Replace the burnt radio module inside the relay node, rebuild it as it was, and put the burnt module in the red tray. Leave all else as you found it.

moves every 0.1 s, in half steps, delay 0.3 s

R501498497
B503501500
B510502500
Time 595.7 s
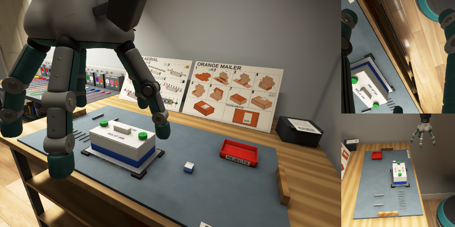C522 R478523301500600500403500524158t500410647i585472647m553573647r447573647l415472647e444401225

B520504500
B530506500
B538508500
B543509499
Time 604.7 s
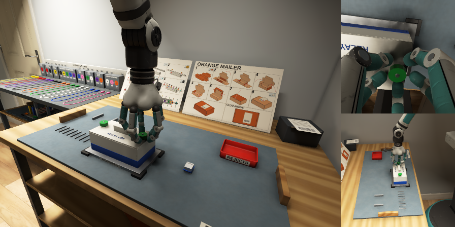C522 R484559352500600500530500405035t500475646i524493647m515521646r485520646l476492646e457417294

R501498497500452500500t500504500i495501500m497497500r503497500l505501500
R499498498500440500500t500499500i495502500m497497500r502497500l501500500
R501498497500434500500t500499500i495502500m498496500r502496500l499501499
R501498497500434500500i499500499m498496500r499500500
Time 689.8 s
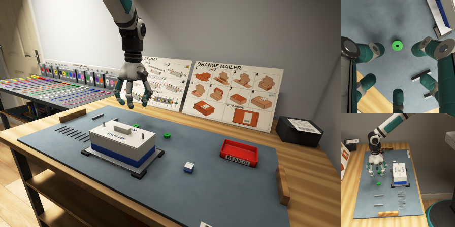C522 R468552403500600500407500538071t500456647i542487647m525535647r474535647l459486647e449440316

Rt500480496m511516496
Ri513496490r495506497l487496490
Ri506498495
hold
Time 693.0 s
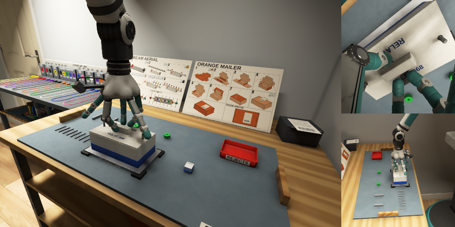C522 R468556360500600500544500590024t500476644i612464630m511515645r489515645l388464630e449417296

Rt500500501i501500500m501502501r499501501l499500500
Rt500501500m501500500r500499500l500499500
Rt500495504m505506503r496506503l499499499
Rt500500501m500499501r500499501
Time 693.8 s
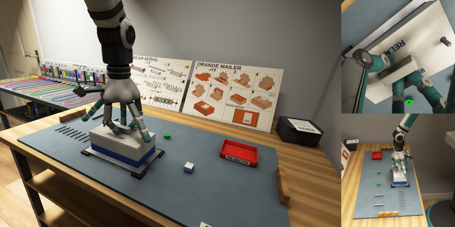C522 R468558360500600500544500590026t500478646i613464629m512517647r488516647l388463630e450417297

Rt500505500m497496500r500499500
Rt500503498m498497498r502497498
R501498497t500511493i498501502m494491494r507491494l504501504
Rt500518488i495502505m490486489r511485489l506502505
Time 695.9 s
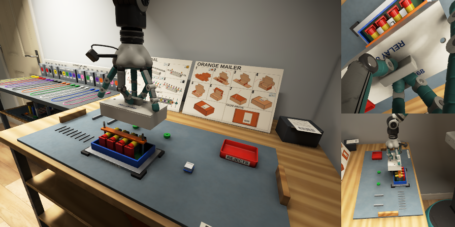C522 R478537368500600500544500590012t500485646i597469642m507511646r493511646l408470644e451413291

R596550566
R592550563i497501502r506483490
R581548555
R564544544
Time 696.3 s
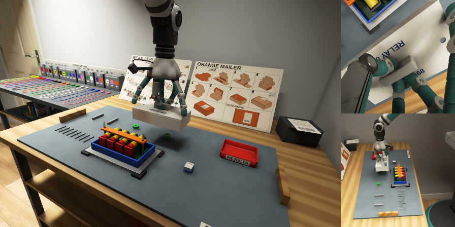C522 R499547383499600500544501590012t500485646i592470644m507511646r493511646l411471645e463430305

R541538529
R520534514
R507528506
R501524502
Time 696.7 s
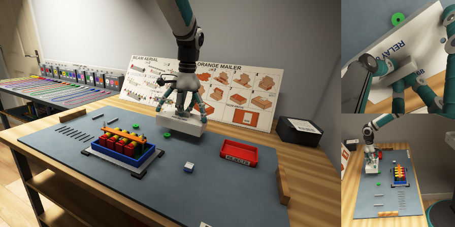C522 R517558396499600500544501590012t500485646i590470645m507511646r493511646l411471645e473453314

R499516498i501500499m494484490
R499510496
R499504498
Ri499500500r506483490
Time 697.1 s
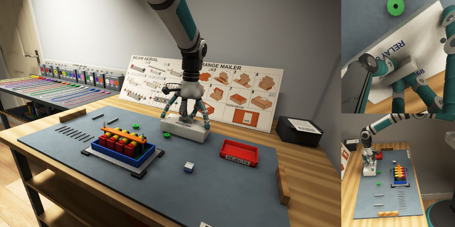C522 R520565398500600500544500590012t500485646i589471646m507511646r493511646l411471645e474462316

hold
hold
hold
hold
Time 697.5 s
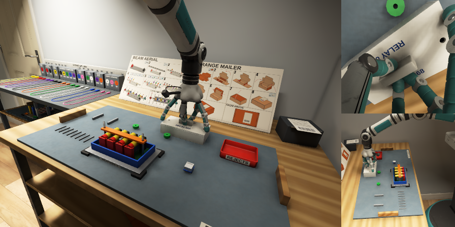C522 R520567398500600500544500590012t500485646i589471645m507511646r493511646l411471645e475463316

R497496497m495483490r505483490
hold
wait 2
R499500498t500511494m497491495r503491495
Rt500500501m500499500r500499500
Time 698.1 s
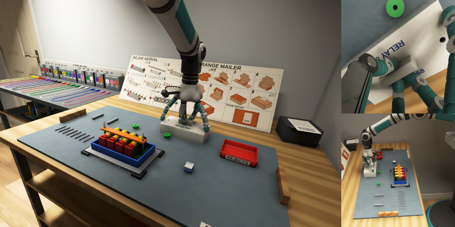C522 R519567398500600500544500590012t500485646i589471645m508511646r493511646l411471645e474462316

Rt500499500m501500500r499500500
Rm501501500r499501500
R501500497t500500499
Rt500499499i502500499m501501499r499501499l498499499
R499494498t500496499i503499499m504504499r496504499l497499499
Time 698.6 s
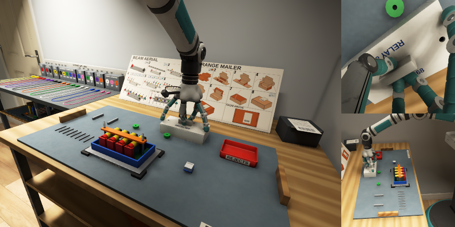C522 R519567398500600500544500590015t500483647i589471645m508512646r492512647l411471645e474463316

R499486498t500491500i512496494m507508500r492509500l487496493
R499472498t500490500i513496492m507509501r492509501l484495490
R499464496t500494500i515495489r495507501l485495490
R498460494i512496491l489496492
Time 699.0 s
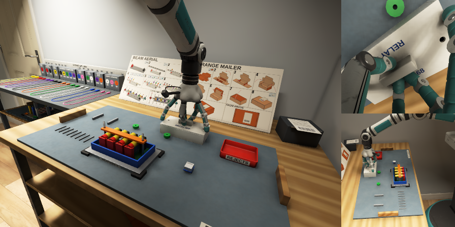C522 R519567398500600500544500590018t500481646i590471645m510514645r491514646l409470644e474463316

R495460493l493498494
R482470486t500500501i506498495
R465480475l497499497
R444482459l498499498
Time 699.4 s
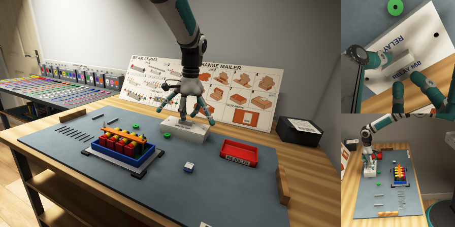C522 R519560398500600500544500590039t500472646i607465634m516522646r484522646l391465633e474458315

R426482447
R414482436l496499496
R405482431l496499496
R402482428
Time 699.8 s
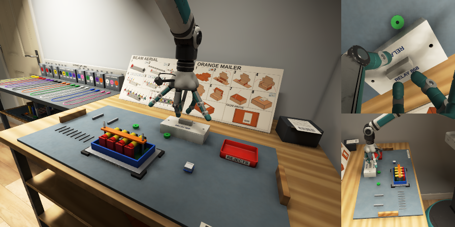C522 R512556393500600501544499590040t500472647i612463629m516522646r484523646l390464632e470446312

R402484428
R405488431
R414490436
R431498447
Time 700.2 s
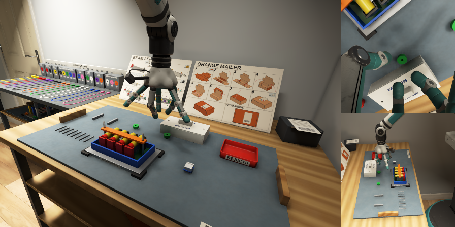C522 R492552379501600501544499590040t500472647i613463629m516522646r484523646l390464632e460427303

R448506460
R469510475
R487510488
R496508495
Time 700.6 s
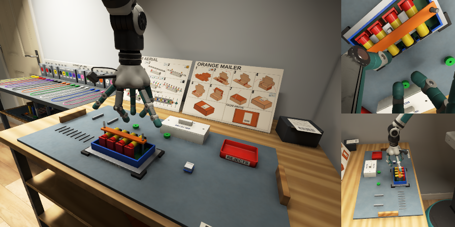C522 R473550365501600501544499590040t500472647i613463629m516522646r484523646l390464632e450416295

R501506497
R501502497
hold
hold
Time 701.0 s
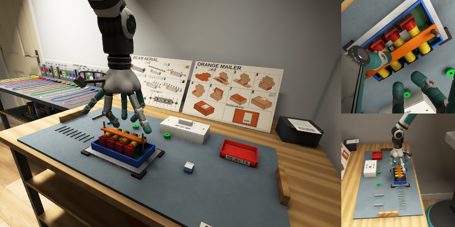C522 R468553362500600500544500590040t500472647i613463629m516522646r484523646l390464632e449415295

hold
hold
hold
R504498499
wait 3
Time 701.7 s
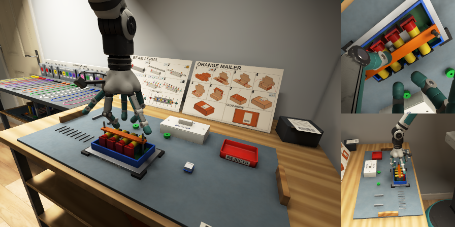C522 R468553362500600500544500590040t500472647i613463629m516522646r484523646l390464632e449416295

Rt500499500i499501500m493491501r507491501l494498493
hold
Rm493491500r507491500
Rm495493499r505492499
Rl495498495
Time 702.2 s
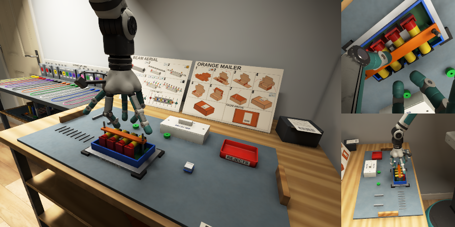C522 R468553362500600500544500590034t500472647i612464630m514519648r486520648l389464631e449416295

Rm498497499
Rl497499496
Rl500500499
Rl503501502
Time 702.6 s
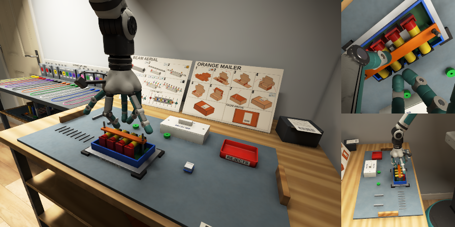C522 R468553362500600500544500590021t500471647i611464630m508511647r492511647l386463628e449416295

Rl503501503
hold
hold
R501510497
R501520497
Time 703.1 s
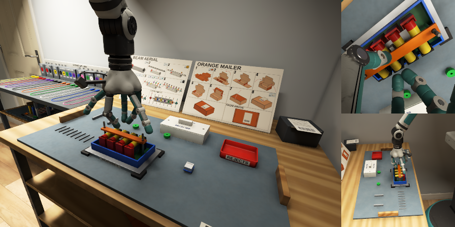C522 R468553362500600500544500590020t500471647i611464630m508510647r492510647l387463629e449416295

R501526497
R501526497
R500524496
R501522497
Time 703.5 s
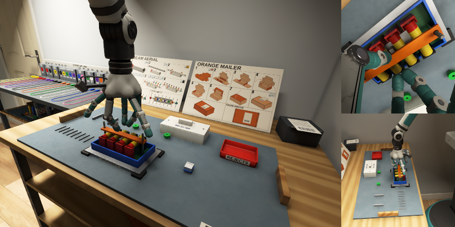C522 R469556362500600500544500590020t500471647i611464630m508510647r492510647l388464629e449417296

R501518497
R499510498
hold
R500502496r499502500
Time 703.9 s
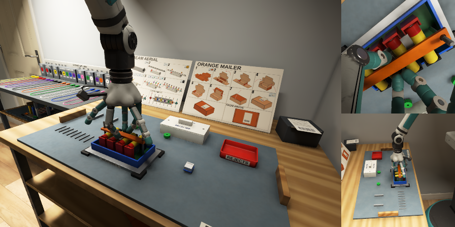C522 R469562362500600500544500590020t500471647i611464630m508510647r492510647l388464629e450420299

Rm500500501
Rr499503501
Rt500503500i502499499m500499500r500499501l499500500
Rt500506500m498496500r502497501
Rt500506500m497496500
Rt500506500m496495501r503496501
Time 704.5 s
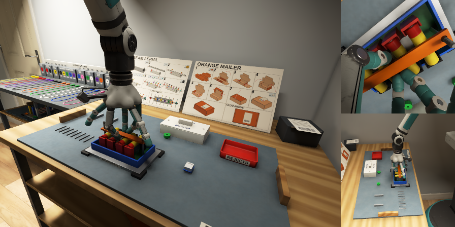C522 R468563362500600501544500590018t500471647i611464629m506509647r493510646l388463629e451421300

Rt500501499m496495501r504495502
Rt500506497i498500502m497496496r503497497l501500501
Rt500510495i495502505m495494493r505495493l504501503
Rt500514494i494502505m493492491r506493491l507502506
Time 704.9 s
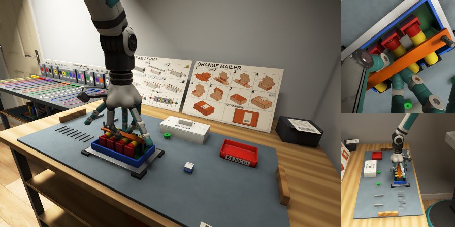C522 R469562362500600501544499590012t500476648i613463628m506507649r494507648l387463629e451420300

Rt500512494i494502505
R500494496t500512494i494502505m492491493r507492494l506502505
R501484497i494502505l506502505
R501470497i494502505l506502505
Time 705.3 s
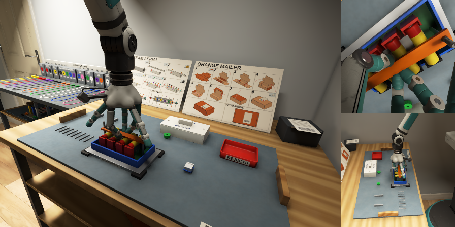C522 R469563362500600500544500590011t500477647i608465633m506507647r494507647l392465633e451421300

R501458497i494502504l506502504
R500450500l503501502
R497448503i497501502l502501501
R489464517i496501502l503501502
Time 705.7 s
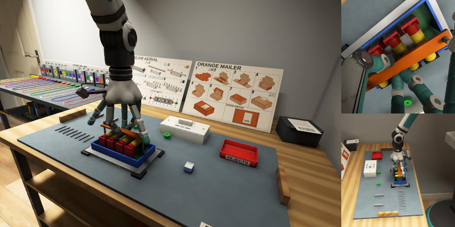C522 R468558362500600500544500590011t500478647i602467639m506507647r494507647l398467639e450419298

R479482534
R464500558i497501502l504501502
R451512580i496501502l502501501
R443524597
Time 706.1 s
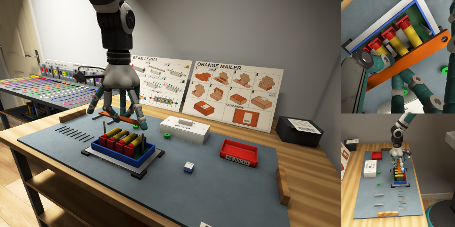C522 R467550365500600501544500590011t500478647i596469642m506507647r494507647l403468641e448415294

R437534603i498501501l502501501
R435542604i498501501
R435544604
R438544603t500511495m492490493l502501501
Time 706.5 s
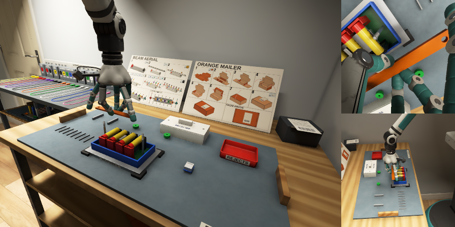C522 R455554384500600500544500590011t500478646i592470644m506507647r494507647l405469643e444423304

R441542597
R447540586
R456536570i499500500l502500501
R473530547
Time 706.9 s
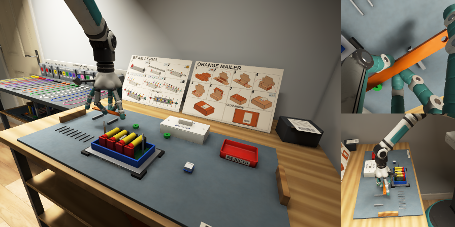C522 R441564407500600499544500590011t500478647i591471645m506507647r494507647l408470644e438443319

R486526525
R495522508
R500520500
R502514499
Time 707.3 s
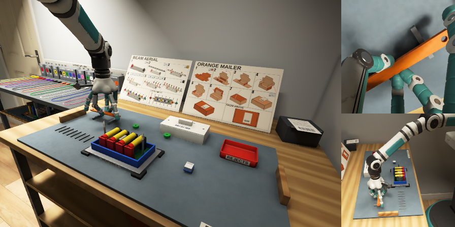C522 R433571421500600500544500590011t500478647i590471645m506507647r494507647l409471645e433465327

R501508497
R501502497
hold
hold
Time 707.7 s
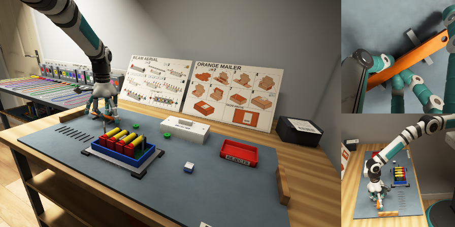C522 R432576422500600500544500590011t500478647i590471645m506507647r494507647l410471645e433471328

R503498497t500509496m493492494r506493495
Rt500503499m497497498r502497498
Rt500499500m500501500r500501500
R501500497r500501500
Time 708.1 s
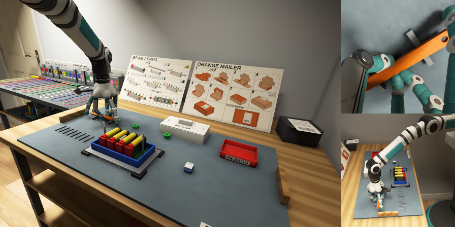C522 R432576422500600500544500590011t500478647i590471645m506507647r494507647l410471645e433471328

Rm500501500r500501500
R501498497t500499499m500500499r500501499
R501492497t500497499m501502499r499502499
R501484497t500493499i507498497m504506499r496506499l494498496
